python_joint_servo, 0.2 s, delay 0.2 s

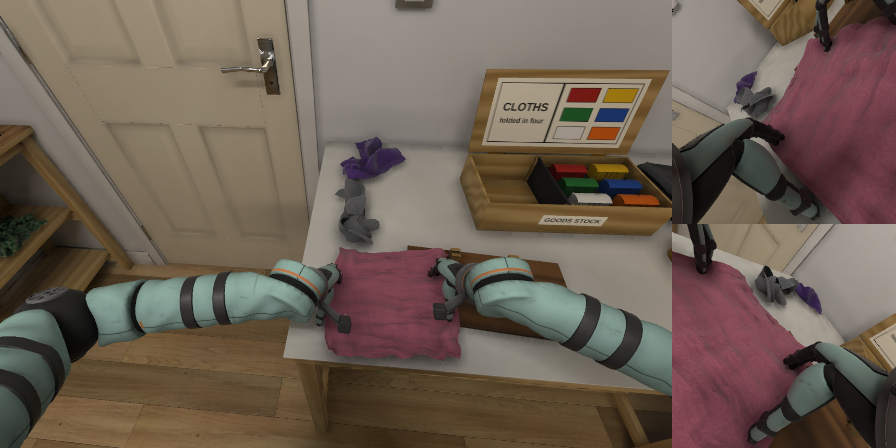R joints 44 52 -52 114 51 -81 81, 496 -163 17, 1 0 -100, 98 18 1, 81, tips 13 -9 104, 18 88 105, 4 89 105. L joints 56 39 -66 112 50 -90 96, 469 56 12, 0 0 -100, -97 24 0, 81, tips 12 9 103, 18 -88 105, 4 -89 105. Torso joints 220. Base. Head 5 38. Camera 157 7 564, 68 7 -73, 9 -100 -1
right.servo_j([0.776, 0.901, -0.910, 1.983, 0.887, -1.416, 1.415])
right.gripper.move(0.081)
right.move_thumb(0.013, -0.009, 0.104)
right.move_index(0.018, 0.088, 0.105)
right.move_middle(0.004, 0.089, 0.105)
left.servo_j([0.969, 0.685, -1.152, 1.954, 0.868, -1.570, 1.669])
left.gripper.move(0.081)
left.move_thumb(0.012, 0.009, 0.103)
left.move_index(0.018, -0.088, 0.105)
left.move_middle(0.004, -0.089, 0.105)
torso.move(0.220)
base.move(0.000, 0.000, 0.000)
head.move(0.088, 0.664)

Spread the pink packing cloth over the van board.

right.servo_j([0.772, 0.907, -0.909, 1.979, 0.892, -1.411, 1.410])
right.move_middle(0.001, 0.086, 0.106)
left.servo_j([0.968, 0.690, -1.151, 1.951, 0.874, -1.569, 1.667])
left.move_thumb(0.013, 0.009, 0.104)
left.move_middle(0.002, -0.085, 0.106)
